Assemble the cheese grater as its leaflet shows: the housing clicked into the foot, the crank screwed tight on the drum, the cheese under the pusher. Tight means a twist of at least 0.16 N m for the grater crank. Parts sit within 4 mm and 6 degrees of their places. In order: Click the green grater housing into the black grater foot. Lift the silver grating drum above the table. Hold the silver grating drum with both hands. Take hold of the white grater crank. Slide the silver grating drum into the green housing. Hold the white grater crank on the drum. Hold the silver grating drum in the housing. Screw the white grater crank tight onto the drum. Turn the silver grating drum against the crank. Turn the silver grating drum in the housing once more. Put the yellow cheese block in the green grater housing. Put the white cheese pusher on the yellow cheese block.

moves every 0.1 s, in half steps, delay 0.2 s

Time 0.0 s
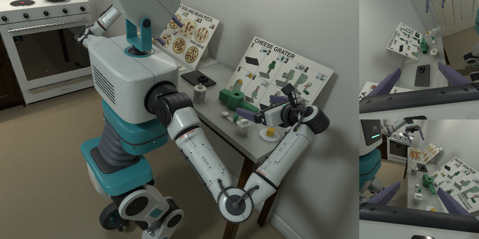C538 R571633446470543585590483540128e542647352 L496620571577555467441541431128e391632572

hold
B500500498
B500500492
B500500485
B500500477
L502500499 B500500469
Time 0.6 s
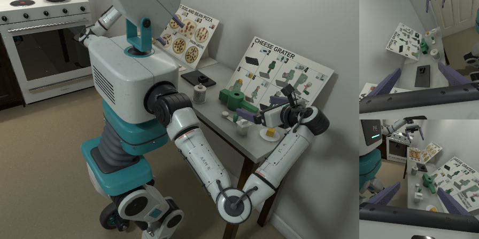C538 R571633443472543586591483538128e540647350 L498620570576555465439541432128e394632573

B500500462
R501500497 B500500455
B499500449
B499500443
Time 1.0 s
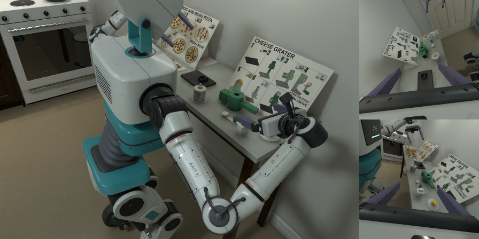C538 R570633430482543589595483527128e528647341 L512620564571555457432541439128e408631580

B500500438
L502500499 B500500433
B500500428
B499500424
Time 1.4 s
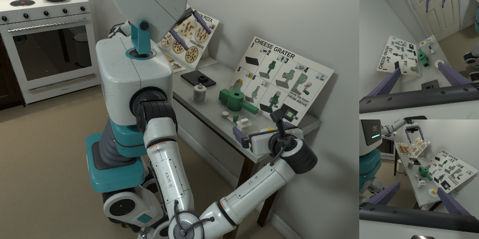C538 R563633406501543590598483506128e506647329 L535620549560555443420541455128e433631586

R499500498 B499500422
B500500420
B500500418
B500500417
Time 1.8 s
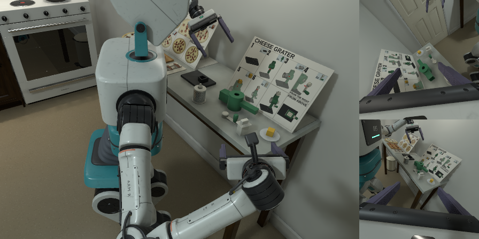C538 R551632384520542588597483486128e476647320 L553620530547555432413541473128e465631587

B499500417
B499500418
B500500419
B500500421
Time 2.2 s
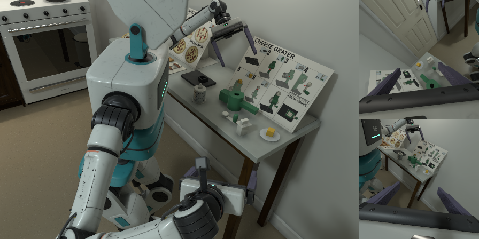C538 R531633362542542580591483462128e442647319 L570620503528556422409541496128e499631580

B500500423
B499500427
B499500431
R501500502 B500500436
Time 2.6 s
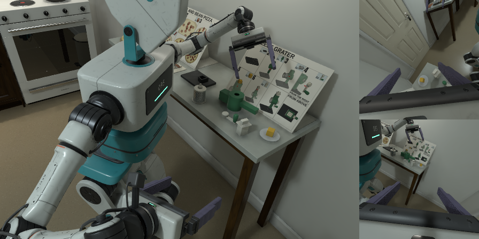C538 R505633345561542567578483440128e412648326 L579620471507556417411541519128e528631566

B500500442
B500500448
B500500453
B500500460
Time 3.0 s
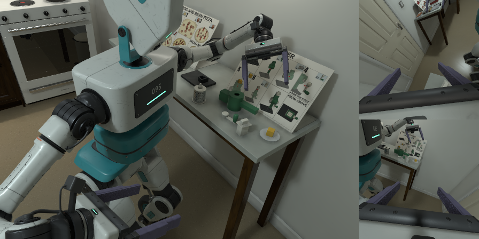C538 R486633338572543555566483427128e390647335 L581620449493556417415541534128e547631551

L501500502 B499500467
R501500502 B499500475
B500500482
R503500501 L501500502 B500500490
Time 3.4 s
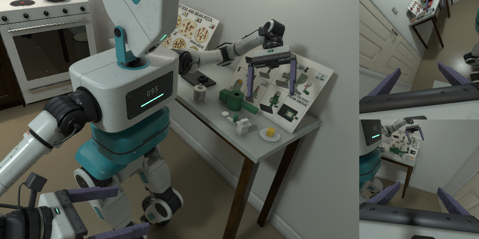C538 R476633336576543549560483422128e378647343 L580620439486555418419541541128e557631541

B498500498
B489500505
B476500512
B461500519
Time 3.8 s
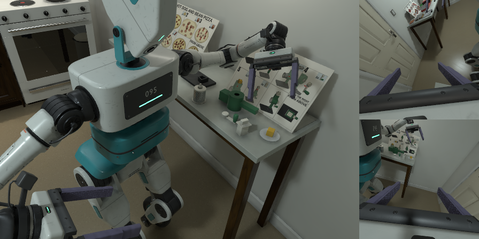C538 R475633337576543548559483421128e376647344 L579620438485556418419540542128e557632541

B450499525
R499498503 L498498504 B443498528
B440498530
B441498530
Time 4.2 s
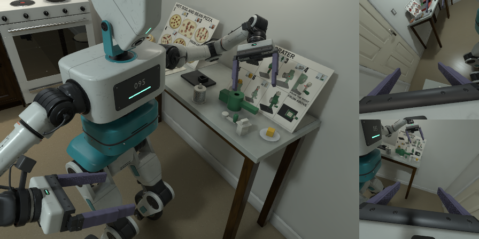C538 R467632352573543554565483426128e368647352 L564620460491555417416541536128e535632561

B445499528
B453499523
B465499518
R501502497 L502502496 B479500511
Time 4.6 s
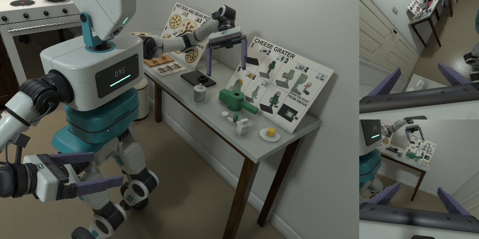C538 R456632369568543559570483431128e358647360 L544620485498555417414541529128e506632582

B492500505
B500500506
B502500514
B502500525
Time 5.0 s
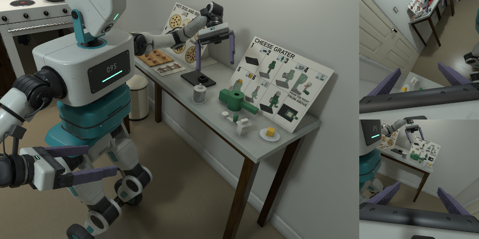C538 R454633372567543561572483433128e356647362 L539620491500555417413541527128e499632588

L499500503 B502500535
L499500503 B502500545
R503500501 B502500553
B503500560
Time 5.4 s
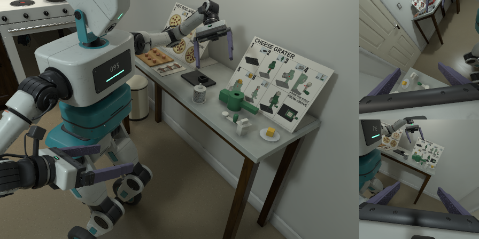C538 R466633376560543568579483441128e369647356 L538620503508555417411541518128e489632595

B504501566
B504501571
L501500502 B504500575
R500500500 B504500578
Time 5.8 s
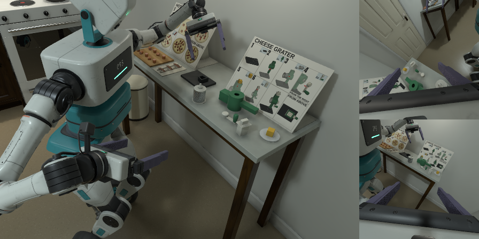C538 R487633389546543578589483457128e396647349 L533620527525555420409541500128e466632607

B504500580
R501500502500500500500 B505501580
L498500501 B505500579
B504500577
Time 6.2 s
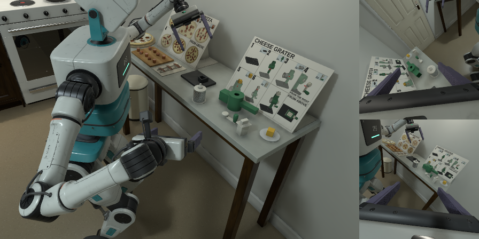C538 R509633408525543587597483480128e430647348 L520620554543555429411541478128e436632616

B504500573
B504501568
R502500499 L502502499 B504500562
B503500555
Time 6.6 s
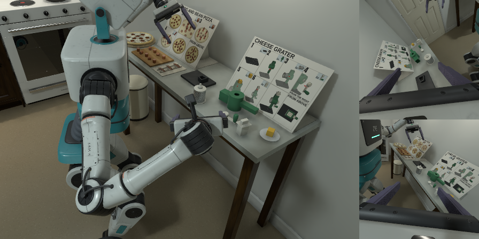C538 R524633431505543590599483502128e461647355 L503620575558555440418541459128e407632617

B502500547
R499500498 B502500539
B502500529
L502500499 B501500519
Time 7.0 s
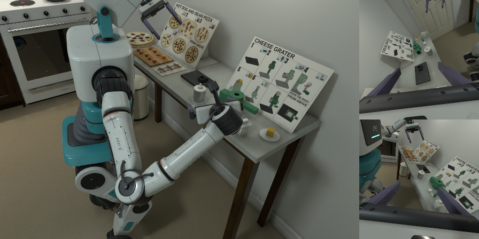C538 R531632447492543590597483517128e480647363 L489620587566555449425541447128e388632614

R501500497 B501500509
L502500499
hold
hold
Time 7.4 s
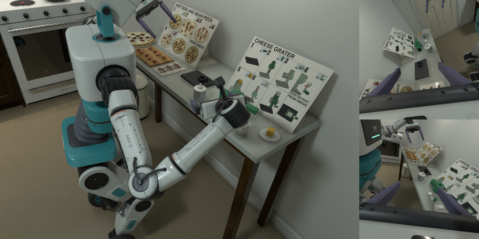C538 R533633451489543590597483520128e485647365 L486620589568555452427541445128e384632613

hold
hold
R522512513498508501464 L509520511498492501460
R543528525498518504500 L520544521496484500460
R565540538496526505500 L528568518492480502460
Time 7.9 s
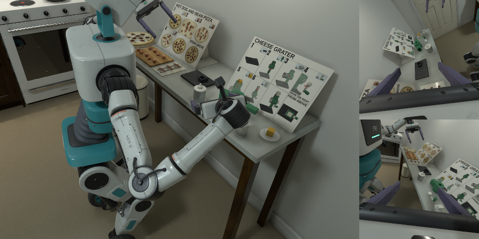C538 R535634452491543590597484518128e485647365 L486622590569555453428540443128e384633613

R579548545497534507500 L531584509489478505500
R586550548496536505500 L539590499486478508460
R586552548496538505500 L544588495486482511460
R584548550496538505500 L548578499488486514462
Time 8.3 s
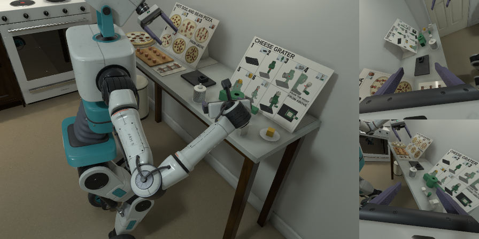C538 R548642460506545589599488500098e487643365 L492636592573554459436534431085e383645608

R580544550497538507500 L550568505489488516500
R573538547495538508500 L541550510491492512500
R564530548495536510500 L529534508494494509500
R553520552495536510500 L515516505
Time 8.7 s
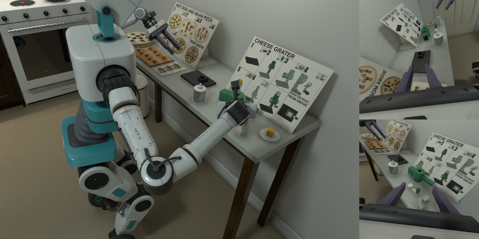C538 R566653471527550583596493473092e495636366 L503653592571558461440520422039e387643610

R543514556495536510500
R532504556494536513500 L500500500
R524496555492534514500
R515490556492534514500
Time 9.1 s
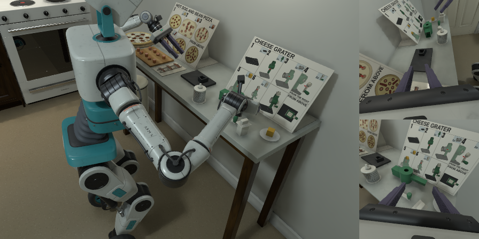C538 R576657482542556571586499450092e507643379 L505656593570559461441518421039e388643611

R507488554492534514500
R499490552494534513500
R495494553493534511500
R491498550493534511500
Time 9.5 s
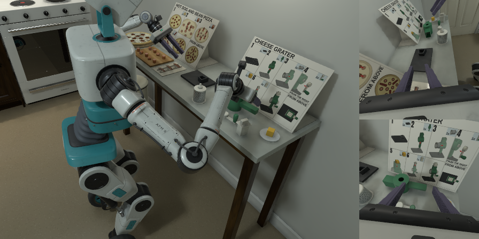C538 R579655494552565556571504430092e519647398 L505656593570559461441518421039e388642611

R486500546492536510500
R479504543492536507500
R475506543492534507500e523474584
R475508539492532507500e521460574
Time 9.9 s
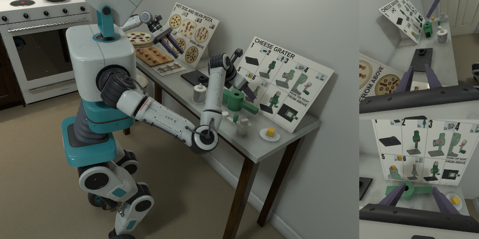C538 R577655504559572537549504413092e526646419 L505656593570559461441518421039e388642611

R478506532493530504500e516462565
R481506526495522503500e509474553
R486504520497516502500e505478539
R493502511
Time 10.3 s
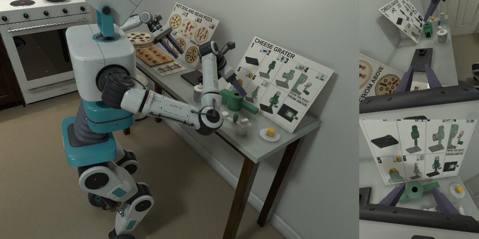C538 R571656513563576517526500404092e530638434 L505656593570559461441518421039e388642611

R498502504499502503500
hold
hold
R503508501
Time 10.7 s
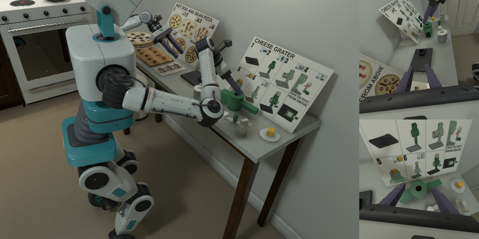C538 R570657514562577514522500403092e530636437 L505656593570559461441518421039e388642611

R507520500501498497500e502498487
R515532502e504490484
R518536503e504490484
R516534504501500502500e503494489
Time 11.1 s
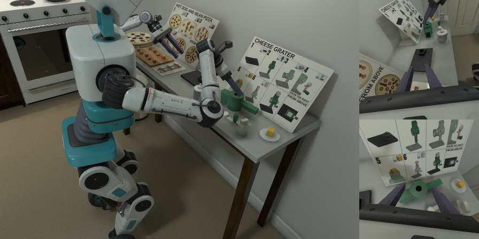C538 R572661515563576515523500403092e531636434 L505656593571559461441518421039e388643611

R511528503501500502460e501496495
R508514502500500500460
R504506500500500500460
hold
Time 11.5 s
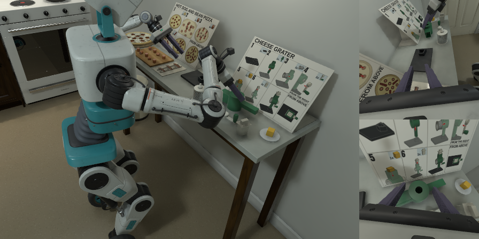C538 R575666515563576515523500403092e531635433 L505656593570559461441518421039e388642611

R500500500500500500460
R500500500500500500460
R500500500500500500490
R500500500500500500490
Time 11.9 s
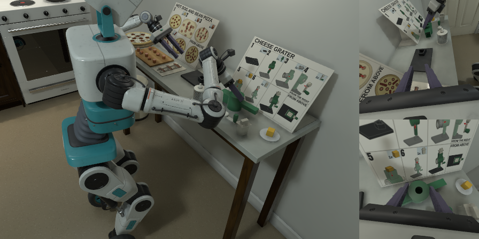C538 R575667515563577515523500403070e531635433 L505656593570559461441518421039e388643611

R500500500500500500490
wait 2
R500482500
R499466503503500501500
R492464514508500505500
R482472525513500511500
R475474536521502515500
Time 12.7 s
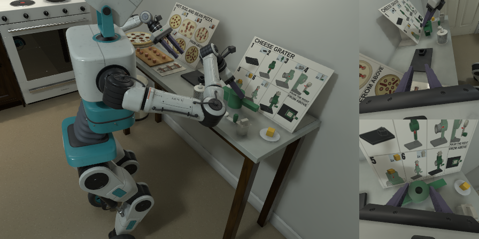C538 R574661517560578518523504403070e531633434 L505656593570559461441518421039e388643611

R471476545526502519500
R471478548527502521500
R471478548528502523500
R470476547528502523500
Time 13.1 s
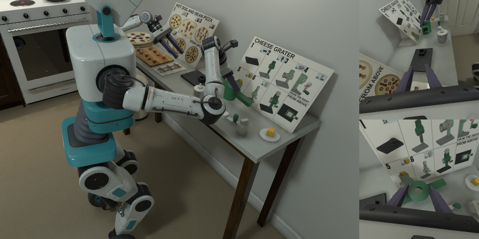C538 R569657525550581530520523405070e531633437 L505656593570559461441518421039e388643611

R470476547529502520500
R470478544529502520500
R472478543528502523500
R475478539528502523500
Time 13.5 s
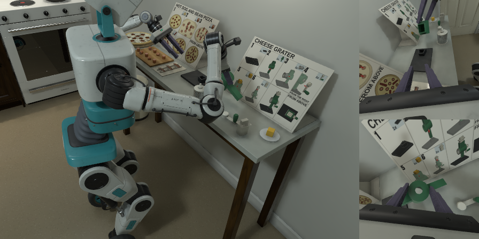C538 R562652536537580547512546412070e530636440 L505656593570559461441518421039e388643611

R473478537529502520500
R475480532529502520500
R477480528528502523500
R479484522528500523500
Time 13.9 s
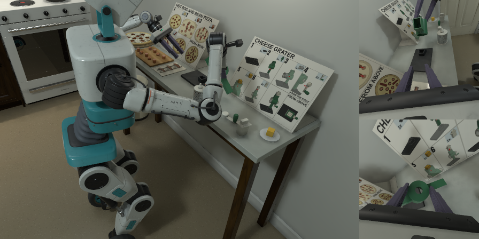C538 R556647544524572565500567425070e529640440 L505656593570559461441518421039e388643611

R481486519528502523500
R482486513528502523500
R482486513527502521500
R483488518527502521500
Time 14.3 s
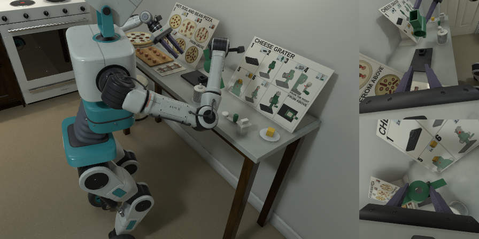C538 R552644548514562577488578439070e526648439 L505656593570559461441518421039e388643611

R480490524528502523500
R478494532526502524500
R476496538525502522500
R477498542523502519500
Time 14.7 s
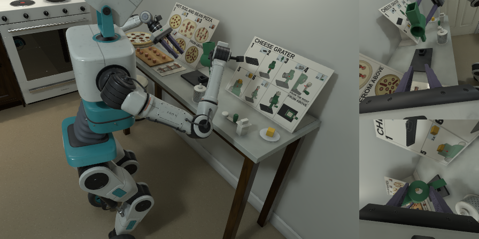C538 R548642553506547588473586456070e522656438 L505656593570559461441518421039e388643611

R480500540519502516500
R483500534514502512500
R487500524511500510500
R491500512
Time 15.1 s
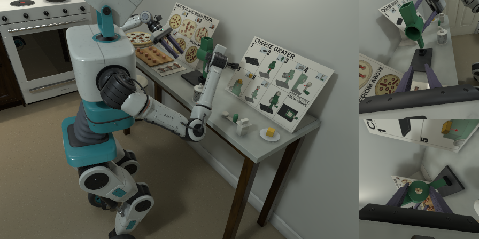C538 R543642561502535594461587469070e516662443 L505656593570559461441518421039e388643611

hold
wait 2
R500502500
R501506502503500501500
R501510502
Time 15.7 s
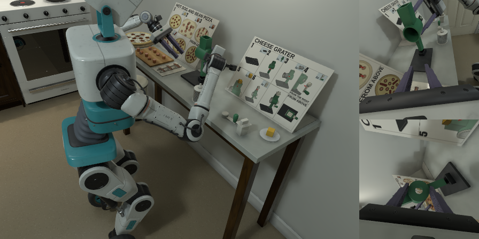C538 R542642563501533595460587471070e515663443 L505656593570559461441518421039e388643611

R501510502
R500510500
R498510501
R500510500
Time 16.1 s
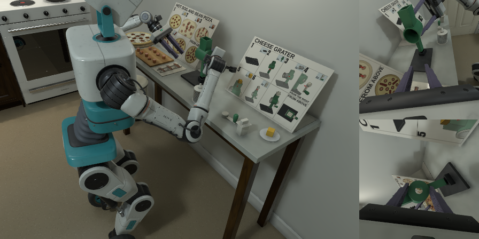C538 R542645563501532595460587471070e514665443 L505656593570559461441518421039e388643611

R500510500
R500510500
R500514500
R500518500
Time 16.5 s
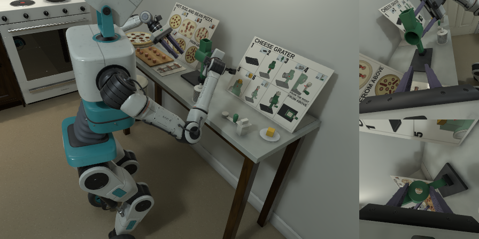C538 R542646563501531595460587472070e514666443 L505656593570559461441518421039e388643611

R501522502
R499528503
R500532504
R502502503498500501500
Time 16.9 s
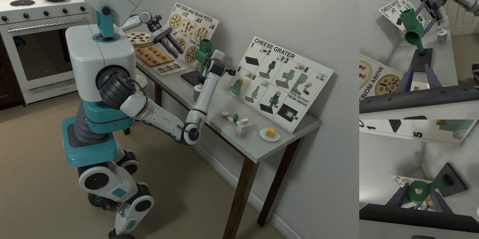C538 R542646563501529596460588473070e513667442 L505655593571559461441518421039e388643611

hold
hold
hold
hold
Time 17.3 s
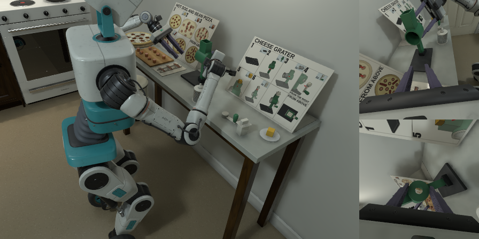C538 R543647563500531595459587472070e514666442 L506656593570559461441518421039e388643611

hold
R499498503500500500500
R499500503
R498506501500502500500
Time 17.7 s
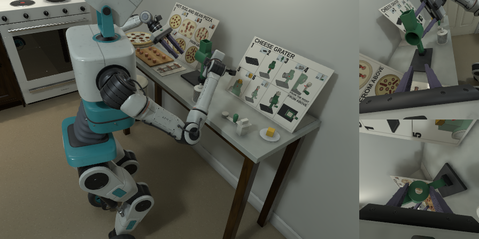C538 R542647563501531595459587472070e514666442 L505656593570559461441518421039e388643611

R500508500
R500508500
R500508500
R500508500
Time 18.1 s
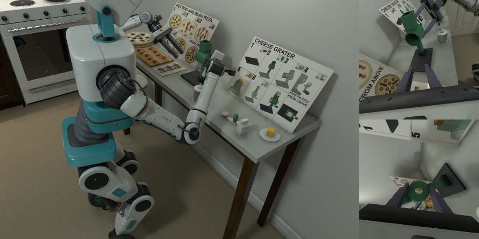C538 R542648563501532595459587472070e513666442 L505656593570559461441518421039e388643611

R500508500
R500508500
R500508500
R500506500
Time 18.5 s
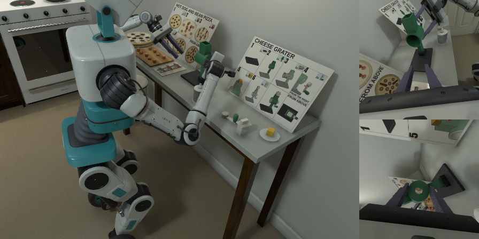C538 R542650563501532595459587472070e512667442 L505656593570559461441518421039e388643611

R500506500
R500506500
R501510502
hold
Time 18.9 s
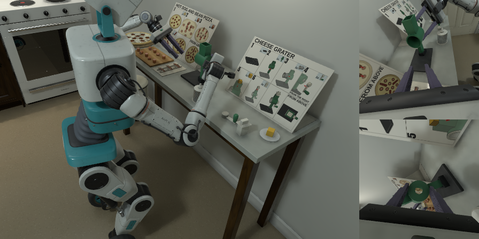C538 R542651563501531595459587472070e512668441 L505656593571559461441518421039e388643611

hold
R499510503
R501510502
hold
R498510501
R498510501500500500500
hold
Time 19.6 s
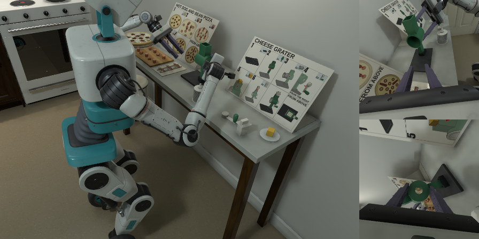C538 R542651563501531595459587472070e512668441 L505656593571559461441518421039e388643611

R498512501
R498514501
R500516500
R500518500500498500500
R500522500
hold
R500524500498500501500
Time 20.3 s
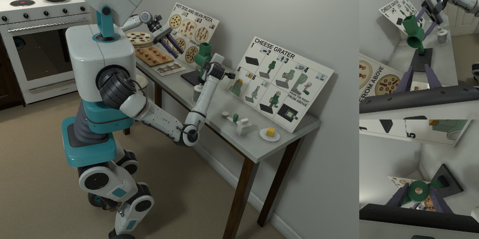C538 R542651563500530595459587472070e512668441 L505656593571559461441518421039e388643611

R500526500
R501500502500500500500
hold
hold
